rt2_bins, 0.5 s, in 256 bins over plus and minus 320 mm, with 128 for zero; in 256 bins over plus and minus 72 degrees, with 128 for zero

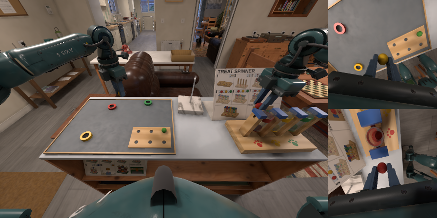R 439 -377 1075, 0 1 -100, -100 -2 0, 23. L 523 194 1073, 1 -3 -100, -64 -77 2, 23. Base. Camera 113 0 1347, 74 0 -67, 0 -100 0

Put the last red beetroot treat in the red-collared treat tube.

0 130 104 128 128 128 128 255 128 128 128 128 128 128 255 128 128 128
